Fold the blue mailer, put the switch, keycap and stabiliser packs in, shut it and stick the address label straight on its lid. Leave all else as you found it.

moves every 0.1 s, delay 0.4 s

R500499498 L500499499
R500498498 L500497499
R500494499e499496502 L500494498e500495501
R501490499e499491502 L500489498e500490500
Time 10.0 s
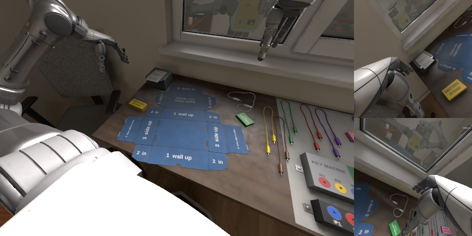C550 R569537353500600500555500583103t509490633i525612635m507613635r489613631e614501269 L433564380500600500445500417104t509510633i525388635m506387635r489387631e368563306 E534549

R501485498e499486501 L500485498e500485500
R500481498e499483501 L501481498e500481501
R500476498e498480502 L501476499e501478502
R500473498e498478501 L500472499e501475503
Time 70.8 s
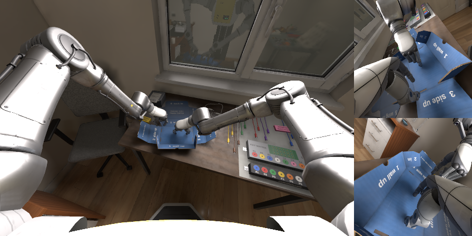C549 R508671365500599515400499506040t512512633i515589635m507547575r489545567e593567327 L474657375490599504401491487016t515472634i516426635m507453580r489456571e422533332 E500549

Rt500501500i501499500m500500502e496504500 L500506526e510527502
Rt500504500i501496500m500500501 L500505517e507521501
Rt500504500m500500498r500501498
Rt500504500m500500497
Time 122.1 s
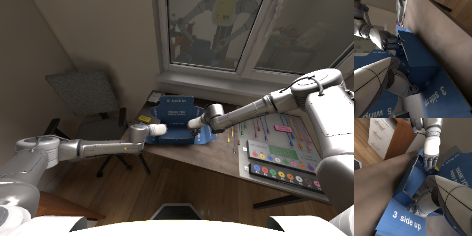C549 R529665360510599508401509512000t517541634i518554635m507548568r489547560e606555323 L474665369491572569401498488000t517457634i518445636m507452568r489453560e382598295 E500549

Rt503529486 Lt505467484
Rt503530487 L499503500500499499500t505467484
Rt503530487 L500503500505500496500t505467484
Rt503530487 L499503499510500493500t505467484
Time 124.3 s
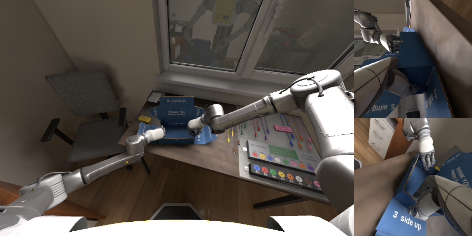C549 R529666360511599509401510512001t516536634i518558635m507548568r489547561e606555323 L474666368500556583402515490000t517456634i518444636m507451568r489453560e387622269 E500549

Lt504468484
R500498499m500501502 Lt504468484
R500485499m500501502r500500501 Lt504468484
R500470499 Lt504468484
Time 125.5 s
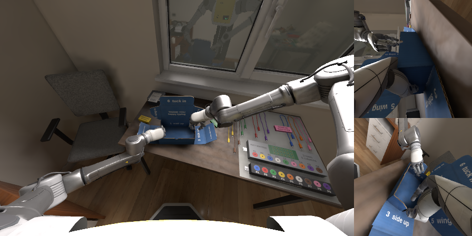C549 R532649360505599513401504512012t515531634i517571636m507547580r489544571e613543320 L474666368500556583402515490000t517456634i518444636m507451568r489453560e387622269 E500549

R537497499511498517500 Lt504468484
R535498499511498517500 Lt504468484
R524499499507498511500 Lt504468484
Lt504468484
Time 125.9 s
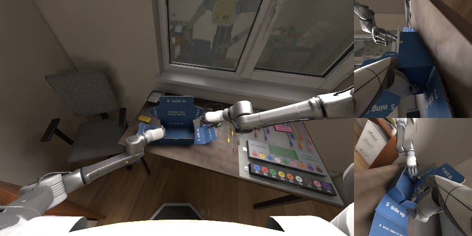C549 R545645360482595527402480507012t515531634i517571636m507547580r489544571e629547306 L474666368500556583402515490000t517456634i518444636m507451568r489453560e386622269 E500549

R500500500501500501500 Lt504468484
Lt504468484
Lt504468484
R500499499 Lt504468484
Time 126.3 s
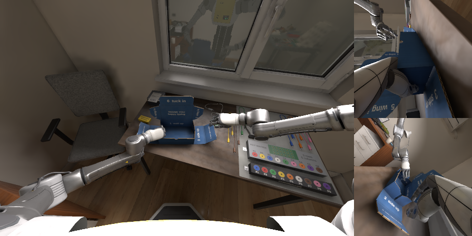C549 R556644361464586537408461501012t515531634i517571636m507547580r489544571e637549297 L474666369500556583402515490000t517456634i518444636m507451568r489453560e386622269 E500549

Lt504468484
R499499499 Lt504468484
R499499498 Lt504468484
Lt504468484
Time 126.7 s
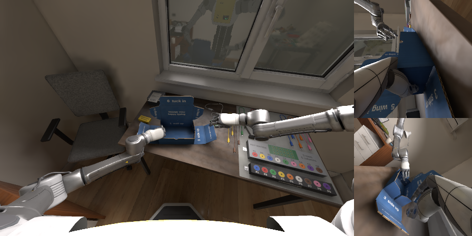C549 R557645361464586537408461501012t515531634i517571636m507547580r489544571e637549297 L474666369500556583402515490000t517456634i518444636m507451568r489453560e386622269 E500549

Lt504468484
Lt504468484
Lt503468484
R508505500500500503500 Lt503468484
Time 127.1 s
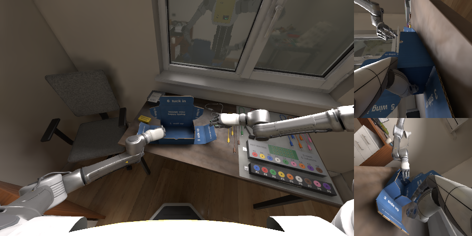C549 R557644361464586537408461501012t515531634i517571636m507547580r489544571e637549296 L474666368500556583402515489000t517456634i518444636m507451567r489453560e386622269 E500549

R526517501501500508500 Lt503468484
R539527500502500512500 Lt503468484
R541532499502501514500e495535503 Lt503468484
R529533499501501512500 Lt503468484
R512534500501500508500 Lt503468484
R496530500501500505500 Lt503468484
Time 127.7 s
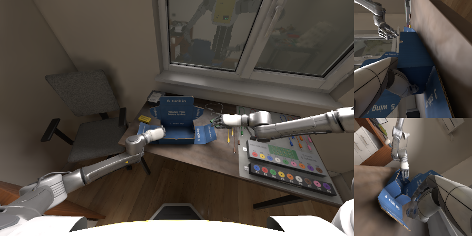C549 R561647361460583538410456501012t515531634i517571636m507547580r489544571e638551296 L474666369500556583402515490000t517456634i518444636m507451568r489453560e387622269 E500549

R484519499 Lt503468484
R478508499 Lt503468484
R474500500 Lt503468484
R472496500499500500500e494499507 Lt503468484
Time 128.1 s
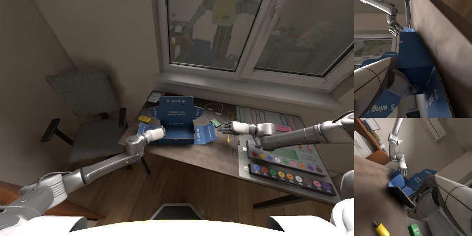C549 R573661361446575539419441501012t515531634i517571636m507547580r489544571e634566297 L474666368500556583402515489000t517456634i518444636m507451567r489453560e386622269 E500549

R471492500498499500500e493496510 Lt503468484
R474488501497497500500e492492512 Lt503468484
R476485501495495500500 Lt503468484
R477483502493494500500i499501500 Lt503468484
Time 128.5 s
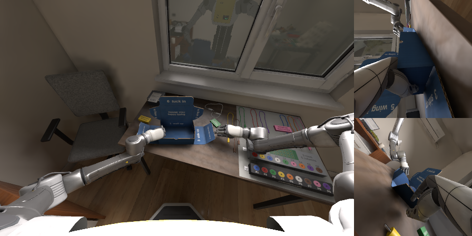C549 R565666361445573539420439501011t515531634i516570635m507547580r489544571e632572299 L474666368500556583402515489000t517456634i518444636m507451567r489453560e386622269 E500549

R477483502492494500500 Lt503468484
R476484502491494502500i499503500 L498504499500500500500t503468484
R476486502491493504500 Lt503468484
R475489502491493505500i499504501 Lt503468484
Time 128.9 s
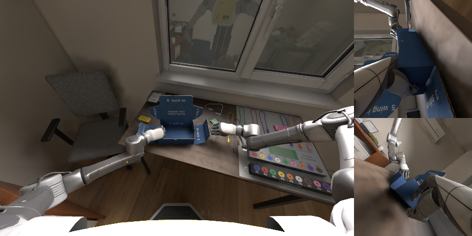C549 R554662361443575534421439500011t515531634i517570635m507547580r489544571e629569303 L474665369500556583402515489000t517456634i518444636m507451567r489453560e386622269 E500549

R474493502492492505500i499504501 Lt503468484
R474497502492493505500i499504501e473507519 Lt503468484
R476500501494495503500 Lt503468484
R479503501496496500500 Lt503468484
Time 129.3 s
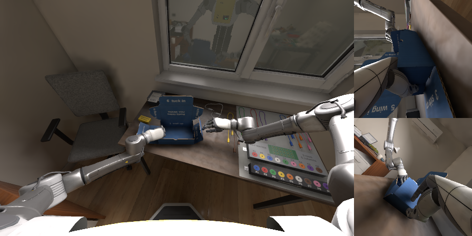C549 R545655362438576519423437501011t515531634i516569635m507547580r489544571e623565309 L474666369500556583402515490000t517456634i518444636m507451568r489453560e386622269 E500549

R483504500497497496500 Lt503468484
R486504500498499491500i500498500e494497505 Lt503468484
R488505499499500486500e498492504 Lt503468484
R491508499500500483500i500499500e495486506 Lt503468484
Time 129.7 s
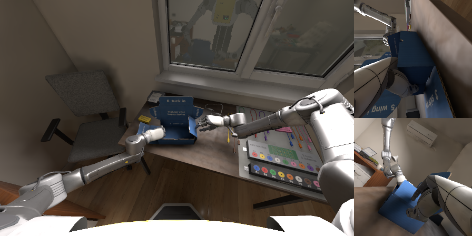C549 R536653362432573505427432501013t515531634i516572636m507547580r489544571e614567316 L474666368500557582402515490000t517456634i518444636m507451568r489453560e386622269 E500549

R493512499500500483500 Lt503468484
R495513499500500486500i501498499 Lt503468484
R498509500i501496499 Lt503468484
Lt503468484
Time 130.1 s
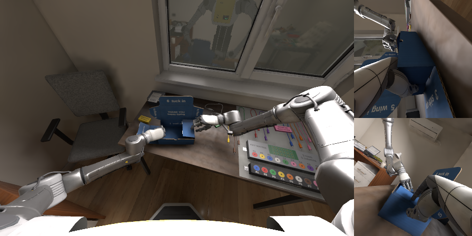C549 R529655362441580500420441501013t515531634i516573636m507547580r489544571e611565319 L474666369500557582402515490000t517456634i518444636m507451568r489453560e386622269 E500549

Rt500502500 Lt503468484
Rt501506499i501493499m500500498r500500498 Lt503468484
Rt500506499m500500496r500500497 Lt502468484
R500502500t500505499r500500497 Lt502468484
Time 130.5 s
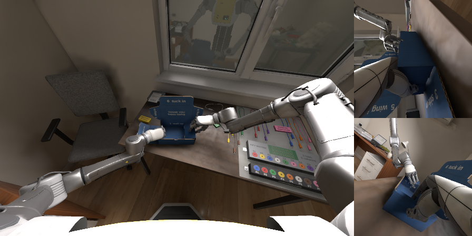C549 R528660362456590500410456501013t515531634i516573635m507547580r489544571e609561321 L474666369500557582402515490000t517456634i518444636m507451568r489453560e387622269 E500549

R499504501500500501500t500505499m500500497r500501497 Lt502468484
R500505501500500502500t500505499i501493498 Lt502468484
R500505501501500502500t500506499i501492498 Lt502468484
R501505500t500507498i500491498 Lt502468484
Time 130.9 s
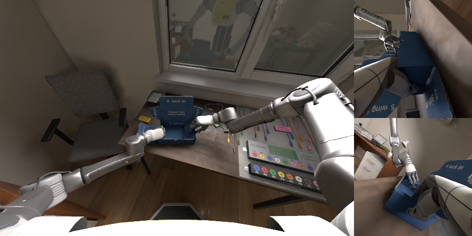C549 R528660362456590500410456501011t516532634i517572635m507547578r489544570e609561321 L474666369500557582402515490000t517456634i518444636m507451568r489453560e386622269 E500549

R501504500500500501500t500507498i501491498m500500499 Lt502468484
R501504500t500507498i501490497r500500499 Lt502468484
R501504500t500507498i502490497m500500498 Lt502468484
Rt500507498i501490497r500500499 Lt502468484
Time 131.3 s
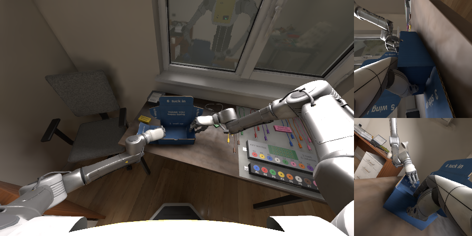C549 R528662363454589500411454501007t516534633i517570635m507547576r489545567e608563321 L474666369500557582402515490000t517456634i518444636m507451568r489453560e386622269 E500549

R500504499500500499500t499507498i501490497r500500499 Lt502468484
R500505499500500498500t499508498i501489497m500500499r500500499 Lt502468484
R499506499500500497500t500509498i502487496r500500499 Lt502468484
R499507499500500496500t499509497i502485495m500501499r500501499 Lt502468484
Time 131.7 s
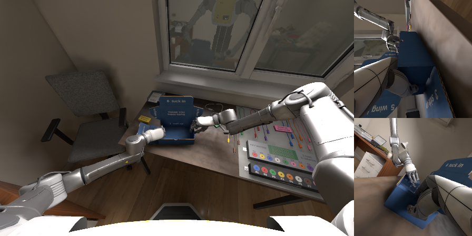C549 R528663363454589500411454501001t517539632i517566634m507547575r489545566e608565321 L474666369500557582402515490000t517456634i518444636m507451568r489453560e386622269 E500549

R498508499500500494500t499509497i502484494m500501499r500501499 Lt502468484
R498510499500500493500t499510497i502483494m500500499r500500498 Lt502468484
R498511499500500493500t500512496i503484494m500500499 Lt502468484
R498513499499500493500t501513496i503484494r500500499 Lt502468484
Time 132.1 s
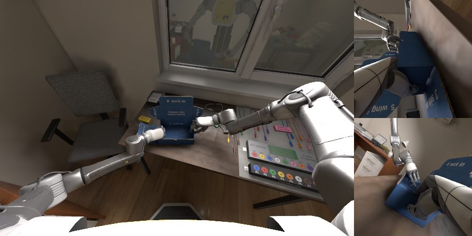C549 R528663363455589500411455501000t517541632i517566634m507547573r489545565e607564322 L474666369500557582402515490000t517456634i518444636m507451568r489453560e386622269 E500549

R498514499499500493500t501514495i503484494m500499499r500501499 Lt502468484
R498515499499501492500t501515495i503483493 Lt502468484
R497515499499501492500t501516494i503481492m500499499 Lt502468484
R497517499499500492500t501517494r500500499 Lt502468484
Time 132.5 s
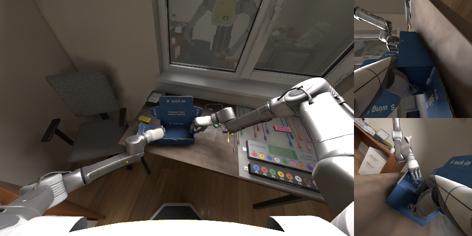C549 R528664364464593501407464500000t517542631i517562633m507549571r489545563e606561323 L474666369500557582402515490000t517456634i518444636m507451568r489453560e387622270 E500549

R497518499498500492500t501518493i503480491 Lt502468484
R497519498498500492500t501519492i503480491m500499500 Lt502468484
R498519498498500492500t501519492r500501499 Lt502468484
R498520498499500492500t502519492 Lt502468484
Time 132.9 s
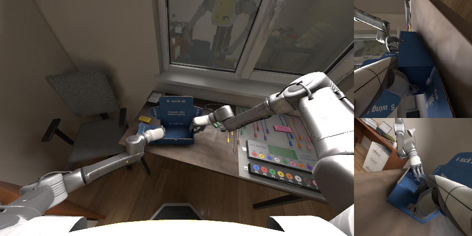C549 R528665364472596501404472501000t518543631i518562633m507549569r489546562e604558325 L474666370500557582402515490000t517456634i518444636m507451568r489453560e387622270 E500549

R498520498499500493500t502520492 Lt502468484
R499520498t501520492 Lt502468484
R500520498498500497500t501520492 Lt502468484
Rt501521492 Lt502468484
